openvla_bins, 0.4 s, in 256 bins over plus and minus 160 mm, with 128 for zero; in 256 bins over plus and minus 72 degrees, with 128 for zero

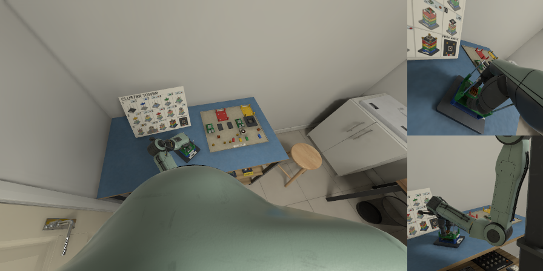R -137 65 903, 9 44 89, 68 -68 27, 18, tips 20 31 148, 20 81 150, 8 54 76, -13 52 67. Base. Camera 870, 0 -53 -85

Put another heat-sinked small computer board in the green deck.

129 134 139 126 127 129 6 129 134 126 129 122 125 128 128 128 128 128 128 128 128 128
